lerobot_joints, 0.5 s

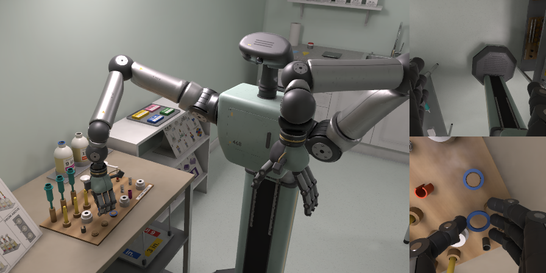R joints -40 119 12 112 -50 10 52, 435 -444 70, 2 3 -100, 22 98 3, 28, tips 0 -23 144, 23 21 146, 0 23 146, -23 21 146. L joints 163 34 -133 113 -78 54 -118, 425 234 420, 0 0 -100, 0 -100 0, 126, tips 0 76 145, 23 -74 147, 0 -74 147, -23 -74 147. Torso joints 715. Base. Camera 1174 481 940, -75 -49 -44, -56 82 5
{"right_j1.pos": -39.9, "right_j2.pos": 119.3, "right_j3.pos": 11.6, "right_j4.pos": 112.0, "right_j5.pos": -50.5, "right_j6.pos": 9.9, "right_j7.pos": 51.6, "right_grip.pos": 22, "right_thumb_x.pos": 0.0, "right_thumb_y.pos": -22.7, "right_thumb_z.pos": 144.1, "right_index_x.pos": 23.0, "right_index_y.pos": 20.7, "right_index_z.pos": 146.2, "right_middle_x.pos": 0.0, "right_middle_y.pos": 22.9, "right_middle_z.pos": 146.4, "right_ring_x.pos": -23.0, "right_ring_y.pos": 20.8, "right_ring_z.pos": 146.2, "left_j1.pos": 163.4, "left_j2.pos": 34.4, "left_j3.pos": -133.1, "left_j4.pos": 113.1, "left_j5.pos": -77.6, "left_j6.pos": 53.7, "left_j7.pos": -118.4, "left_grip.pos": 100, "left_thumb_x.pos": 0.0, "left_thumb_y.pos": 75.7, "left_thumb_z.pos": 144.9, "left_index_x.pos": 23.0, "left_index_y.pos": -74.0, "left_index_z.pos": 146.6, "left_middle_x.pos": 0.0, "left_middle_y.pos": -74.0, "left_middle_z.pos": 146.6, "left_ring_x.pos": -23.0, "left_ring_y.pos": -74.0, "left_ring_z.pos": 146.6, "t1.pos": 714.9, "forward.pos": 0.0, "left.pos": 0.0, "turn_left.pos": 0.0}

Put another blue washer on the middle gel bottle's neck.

{"right_j1.pos": -3.6, "right_j2.pos": 111.3, "right_j3.pos": -16.2, "right_j4.pos": 111.1, "right_j5.pos": -61.8, "right_j6.pos": 13.5, "right_j7.pos": 52.3, "right_grip.pos": 10, "right_thumb_x.pos": 0.0, "right_thumb_y.pos": -20.3, "right_thumb_z.pos": 143.8, "right_index_x.pos": 23.0, "right_index_y.pos": 19.9, "right_index_z.pos": 146.2, "right_middle_x.pos": 0.0, "right_middle_y.pos": 18.9, "right_middle_z.pos": 146.4, "right_ring_x.pos": -23.0, "right_ring_y.pos": 19.9, "right_ring_z.pos": 146.2, "left_j1.pos": 163.3, "left_j2.pos": 34.4, "left_j3.pos": -133.2, "left_j4.pos": 113.0, "left_j5.pos": -77.6, "left_j6.pos": 53.6, "left_j7.pos": -118.5, "left_grip.pos": 100, "left_thumb_x.pos": 0.0, "left_thumb_y.pos": 75.7, "left_thumb_z.pos": 144.9, "left_index_x.pos": 23.0, "left_index_y.pos": -74.0, "left_index_z.pos": 146.6, "left_middle_x.pos": 0.0, "left_middle_y.pos": -74.0, "left_middle_z.pos": 146.6, "left_ring_x.pos": -23.0, "left_ring_y.pos": -74.0, "left_ring_z.pos": 146.6, "t1.pos": 715.2, "forward.pos": 0.0, "left.pos": 0.1, "turn_left.pos": 0.0}
